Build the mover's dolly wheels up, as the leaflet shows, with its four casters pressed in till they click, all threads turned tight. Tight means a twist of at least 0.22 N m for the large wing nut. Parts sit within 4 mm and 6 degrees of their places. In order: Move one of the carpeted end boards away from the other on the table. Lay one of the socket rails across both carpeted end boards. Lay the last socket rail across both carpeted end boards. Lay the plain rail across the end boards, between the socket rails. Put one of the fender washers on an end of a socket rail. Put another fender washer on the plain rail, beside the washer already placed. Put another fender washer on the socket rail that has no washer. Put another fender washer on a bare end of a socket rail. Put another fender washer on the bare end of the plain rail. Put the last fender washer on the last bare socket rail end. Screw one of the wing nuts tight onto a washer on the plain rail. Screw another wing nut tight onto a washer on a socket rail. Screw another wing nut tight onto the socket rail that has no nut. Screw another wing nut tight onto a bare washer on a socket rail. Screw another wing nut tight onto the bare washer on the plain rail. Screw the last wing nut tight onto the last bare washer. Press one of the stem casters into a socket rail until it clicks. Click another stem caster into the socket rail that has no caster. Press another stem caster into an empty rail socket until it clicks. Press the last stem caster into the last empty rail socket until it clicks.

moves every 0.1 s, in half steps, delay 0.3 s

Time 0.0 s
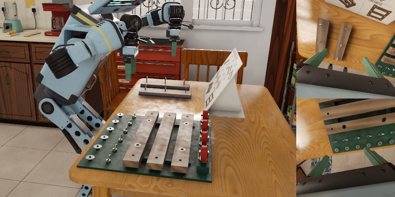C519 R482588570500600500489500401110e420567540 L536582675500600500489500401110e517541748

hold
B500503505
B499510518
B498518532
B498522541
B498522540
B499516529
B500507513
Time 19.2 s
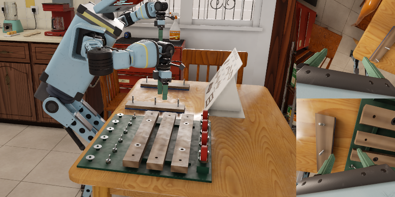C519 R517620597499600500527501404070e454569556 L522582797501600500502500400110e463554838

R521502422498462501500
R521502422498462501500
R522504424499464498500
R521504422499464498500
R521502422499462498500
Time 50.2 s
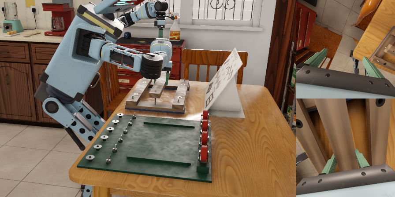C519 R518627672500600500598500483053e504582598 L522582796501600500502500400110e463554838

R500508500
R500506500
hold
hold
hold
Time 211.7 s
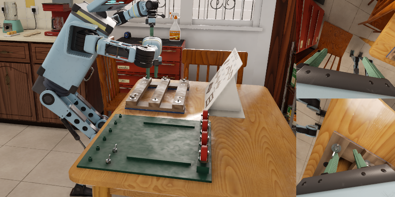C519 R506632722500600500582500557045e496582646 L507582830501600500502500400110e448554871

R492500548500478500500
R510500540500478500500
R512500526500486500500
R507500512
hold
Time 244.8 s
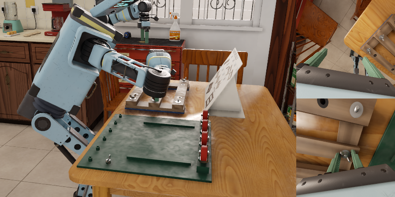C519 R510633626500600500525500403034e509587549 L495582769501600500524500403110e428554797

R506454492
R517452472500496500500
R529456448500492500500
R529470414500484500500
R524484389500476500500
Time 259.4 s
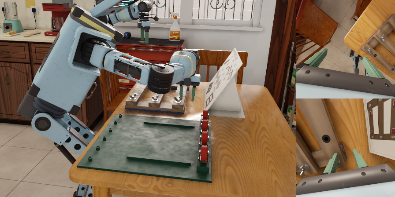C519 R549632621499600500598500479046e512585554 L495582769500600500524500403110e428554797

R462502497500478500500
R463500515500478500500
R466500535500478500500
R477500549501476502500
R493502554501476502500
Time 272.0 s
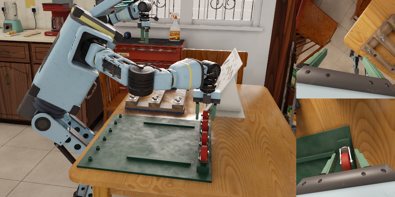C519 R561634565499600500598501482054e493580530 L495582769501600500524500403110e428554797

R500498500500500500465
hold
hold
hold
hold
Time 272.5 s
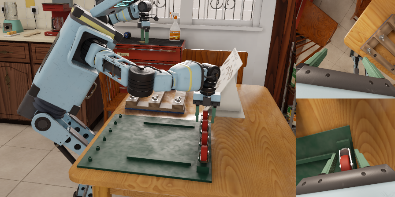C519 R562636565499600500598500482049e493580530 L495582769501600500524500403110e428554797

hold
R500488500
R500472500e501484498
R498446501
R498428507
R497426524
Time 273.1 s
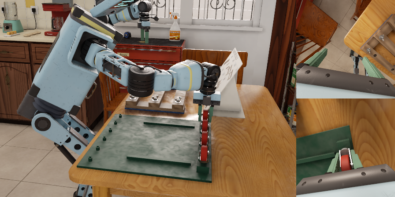C519 R562634565499600500598501482032e493580530 L495582769500600500524500403110e428554797

R497438547
R495458576
R493476604
R492490621
R491498628e554506563
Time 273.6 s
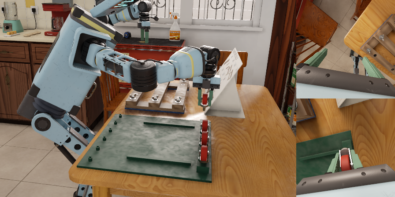C519 R561618572500600500598500482032e496575531 L495582769501600500524500403110e428554797

R490500630e554504570
R491500632500500500500e552506577
R490500630e550508585
R491500632e547492590
R490500630e542482592
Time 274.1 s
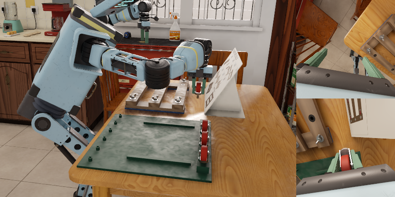C519 R559616605500600499598500482032e509577546 L495582769500600500524500403110e428554797

R491498632e535488598
R490500630e528498604
R490500630499502498500e522496612
R489500632e513496617
R489500632e506490619
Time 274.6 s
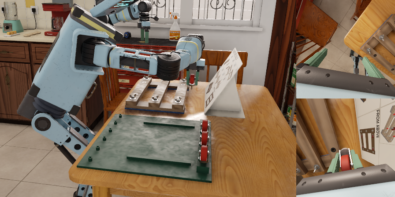C519 R556616641500600499598500482032e521576571 L495582769500600500524500403110e428554797

R490500630
R490500624
R490500609
R493500592
R497500561
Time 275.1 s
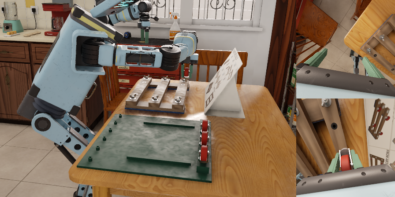C519 R554616676500600499598500481032e524574603 L495582769500600500524500403110e428555797

R498500536
R500500515
hold
hold
hold
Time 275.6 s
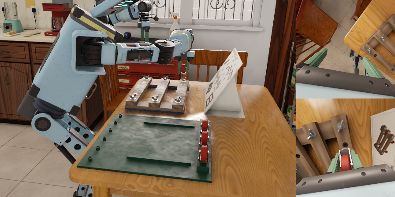C519 R552617694501600499598499481032e518571625 L495582769500600500524500403110e428555797

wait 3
R500508500
R500520500
R502534499
R502542499
R502536499
R500524500
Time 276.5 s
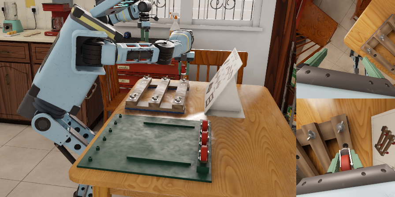C519 R552619694501600499598499481032e518572626 L495582769501600500524500403110e428555797

R500514500
R500510500
R500508500
R500506500e499500498
R500506500e501494496
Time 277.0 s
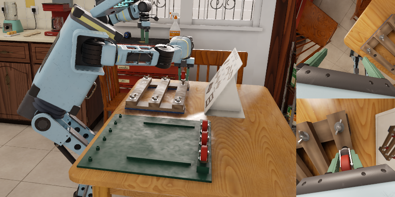C519 R552627694501600499598499481032e518577626 L495582769501600500524500403110e428555797

Re501494496
hold
hold
hold
R500502500
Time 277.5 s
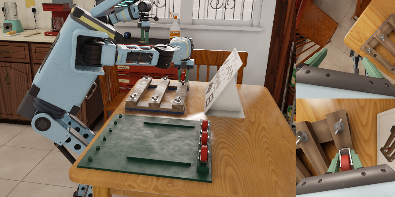C519 R552629694501600499598499481032e518577625 L495582769500600500524500403110e428555797

R500506500
R500510500
R500510500
R500510500
R500510500
R500512500
R500510500
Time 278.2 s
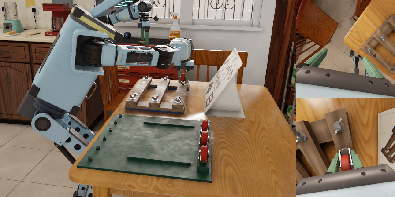C519 R552630694501600499598499481032e518578625 L495582769501600500524500403110e428555797

R500512500
R500518500
R500522500
R500526500
R499528498
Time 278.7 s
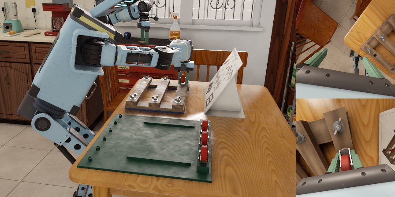C519 R552632694501600499598499481032e517579625 L495582769501600500524500403110e428554797

R499534498
R499538498
R502500499
R502496499499500502500
hold
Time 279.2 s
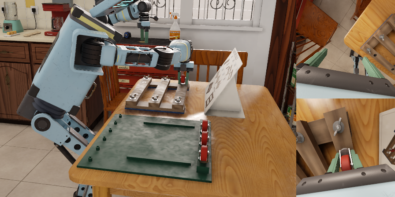C519 R552632694502600500598498481032e518579625 L494582769501600500524500403110e428554797

hold
hold
hold
R500500500
hold
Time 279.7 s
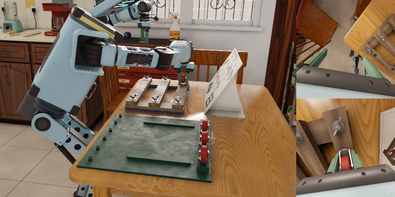C519 R553633694501600499598499481032e517579626 L495582769500600500524500403110e428555797

hold
hold
R500500500500500500521
hold
hold
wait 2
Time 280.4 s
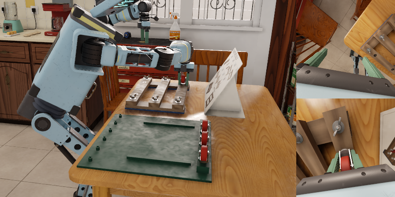C519 R553633694501600499598499481041e517579626 L495582769501600500524500403110e428554797

hold
R499486498
R498466499
R498442501500498500500
R500426500
R499418498
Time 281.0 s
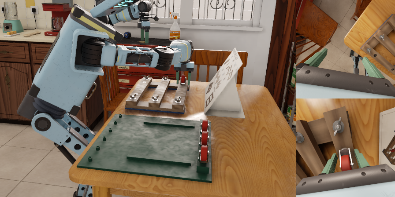C519 R552631694501600499598499481053e517579625 L495582769500600500524500403110e428555797

R500420492
R501436468
R502456443e521480437
R505478411
R505492388e524504383
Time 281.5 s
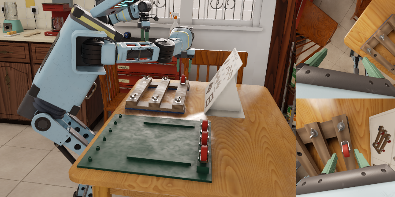C519 R552611693501600499598499482053e519570625 L495582769501600500524500403110e428555797

R505502374e518500370
R505506369e507500369
R503508368e496510374
R503506368e487508379
R505508367
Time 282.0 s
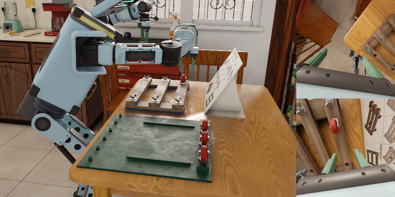C519 R553608666501600499598499482053e524568599 L495582769500600500524500403110e428554797

R505508369
R505506369
R504506370
R504506370e449498403
R504506370
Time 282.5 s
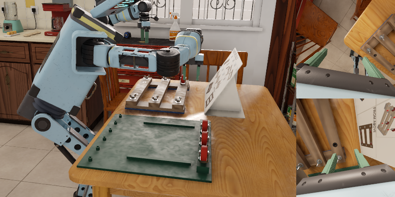C519 R554609631501600499598499482053e520570567 L495582769501600500524500403110e428555797

R504506370
R504506372
R504506372
R504506370500502500500
R504506370e444490450
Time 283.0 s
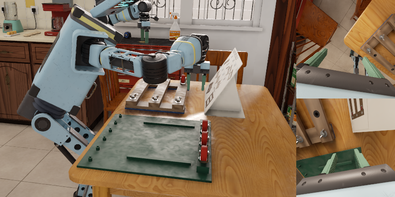C519 R555611595500600499598500482053e506571542 L495582769501600500524500403110e428555797

R504504372e445486456
R505506374
R503510376
R504514393
R502522416
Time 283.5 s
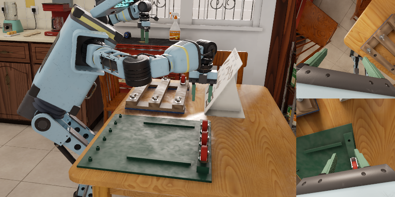C519 R556612561500600500598500481053e490569526 L495582769500600500524500403110e428555797

R501526452
R500524479
R500514494
hold
hold
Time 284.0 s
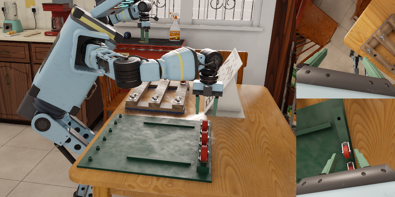C519 R557617539500600500598500481053e482570521 L495582769501600500524500403110e428555797

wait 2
R500514500e501494502 Le496490499
R500528500e500496500
R500546500
R500560500
R502554499
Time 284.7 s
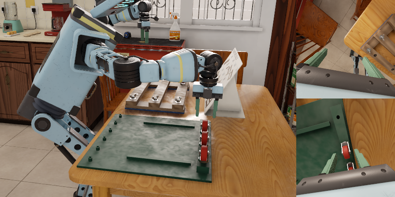C519 R557619538500600499598500481053e482570521 L495582769501600500524500403110e428554797

R500542500
R500532500
R500526500
R500514500
hold
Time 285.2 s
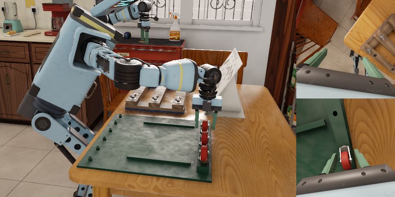C519 R557632538500600499598500482053e482572521 L495582769500600500524500403110e428554797

hold
R500500500500500500465
hold
hold
hold
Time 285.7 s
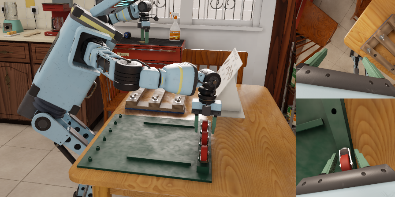C519 R556636538500600499598500482053e482572521 L495582769501600500524500403110e428554797

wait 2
R500490500
R500474500
R500450500
R497432505
R491428519
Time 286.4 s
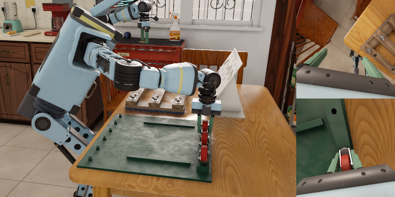C519 R557635538500600499598500482032e482572521 L495582769500600500524500403110e428554797

R487436539
R477454565
R468472589
R460488605e510496505
R457498615e517498510
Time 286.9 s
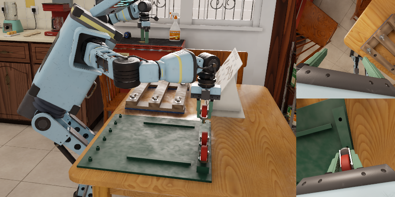C519 R555619542500600499598500481032e481569521 L495582769501600500524500403110e428554797

R458500619e528502517
R456502621e536508523
R456500621e544510531
R456502619e554510541
R458500619e557508546
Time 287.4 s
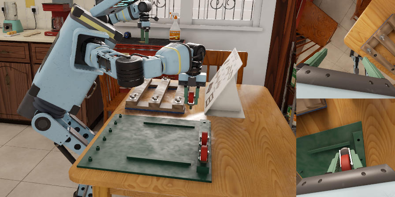C519 R545616570500600499598500481032e485569523 L495582769500600500524500403110e428554797

R458500619
R456500621
R456500619
R456498619e565508587
R456498619e562506598
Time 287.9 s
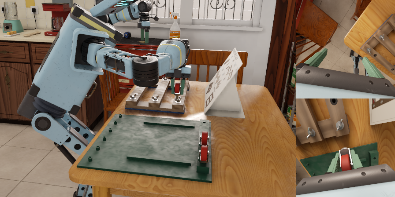C519 R533616602500600499598500481032e499572534 L495582769501600500524500403110e428554797

R456500619e557504602
R458500619e550502613
R458500619e541502619
R456500619e532502622
R454500620e523480622
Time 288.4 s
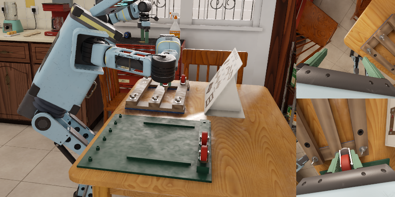C519 R521616634500600499598500481032e517574559 L495582769500600500524500403110e428554797

R456498619e513468623
R456498619e502478622
R455498617
R457498617
R458500614
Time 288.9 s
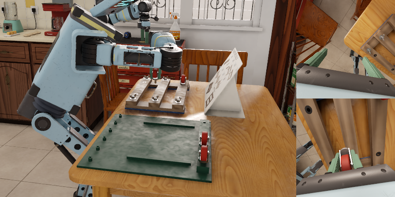C519 R509616666500600499598500481032e524571592 L495582769500600500524500403110e428554797

R464500598
R471500579
R480498554
R489498532
R498500513
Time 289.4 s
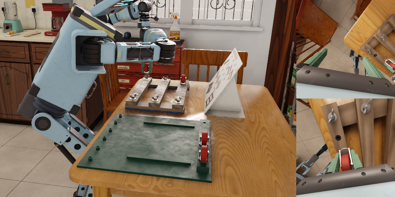C519 R498616697500600499598499481032e519570623 L495582769500600500524500403110e428554797

R499500504
hold
hold
R500498500500498500500
hold
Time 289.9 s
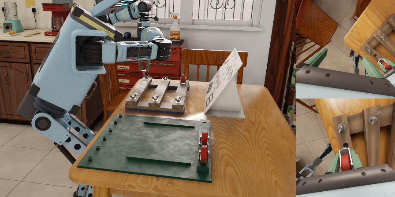C519 R495616705501600500598499481032e515570631 L495582769500600500524500403110e428554797

hold
hold
R502510499e501498498
R502522499
R504534499
R502540499
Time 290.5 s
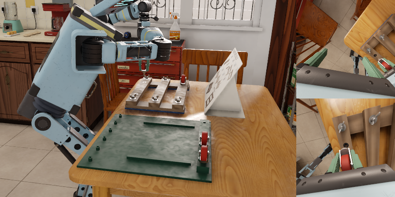C519 R495616705501600500598499482032e515569631 L495582769501600500524500403110e428554797

R502536499
R502526499
R500516500
R500510500
R500508500
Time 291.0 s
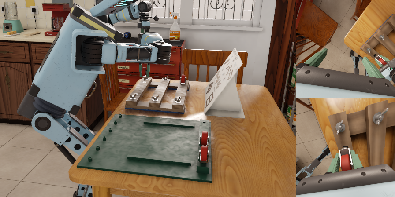C519 R496625705501600500598499482032e516573631 L495582769501600500524500403110e428554797

R500508500
hold
hold
hold
hold
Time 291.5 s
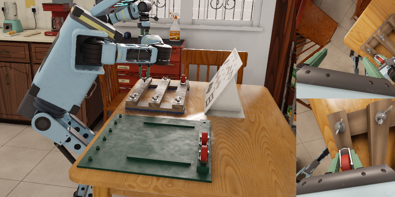C519 R496628705500600500598499482032e515575630 L495582769501600500524500403110e428554797

R500500500
R500504500
R500508500
R500510500
R500510500
R500512500
R500512500
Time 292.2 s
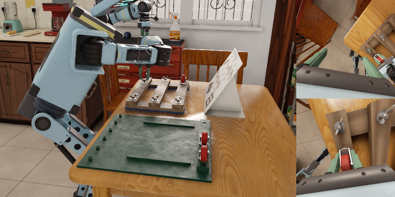C519 R496629705501600500598499482032e515576630 L495582769501600500524500403110e428554797

R500510500
R500510500
R500514500
R502518499
R502524499
R502528499
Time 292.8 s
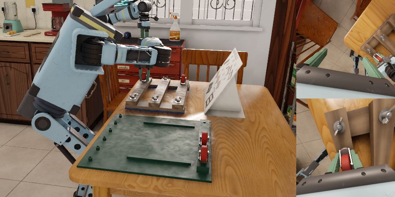C519 R496632705501600500598499482032e515577630 L495582769501600500524500403110e428554797

R502530501
R502500501
hold
hold
hold
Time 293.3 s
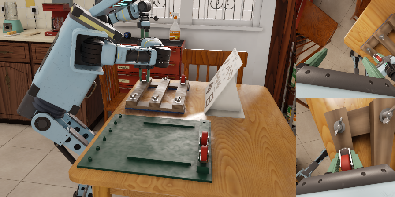C519 R496632705501600500598499483032e515578630 L495582769501600500524500403110e428554797

hold
hold
R500500500500500500522
hold
hold
R500500500
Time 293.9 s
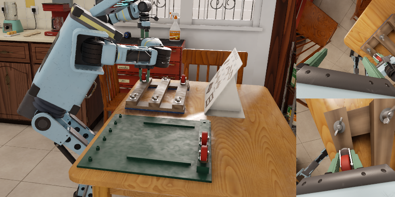C519 R496632705500600500598500482032e515578630 L495582769501600500524500403110e428554797

hold
hold
R500488500
R500472500
R500446500
R499426498
